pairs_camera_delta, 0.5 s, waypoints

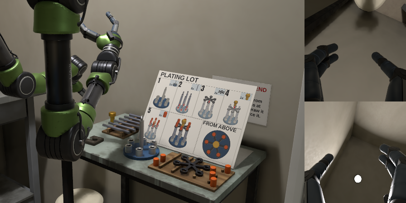R -208 -301 1284, -48 -79 37, -86 35 -38, 94, tips 0 -54 147, 12 57 148, -12 57 148. L -349 15 1749, 27 80 54, -90 1 43, 68, tips 0 43 145, 12 -42 147, -12 -42 147. Camera 1389, 3 -96 -28

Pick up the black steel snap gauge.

R: position x=-25 y=+41 z=+33 rotation rx=-25.8 ry=-3.3 rz=+1.8 grip=-11 thumb thumb_x=+0 thumb_y=+7 thumb_z=-1 index index_x=+0 index_y=-7 index_z=-1 middle middle_x=+0 middle_y=-7 middle_z=-1 | L: position x=+17 y=-17 z=-29 rotation rx=+2.3 ry=+20.9 rz=+13.5 grip=-22 thumb thumb_x=+0 thumb_y=-16 thumb_z=-2 index index_x=+0 index_y=+12 index_z=-1 middle middle_x=+0 middle_y=+12 middle_z=-1
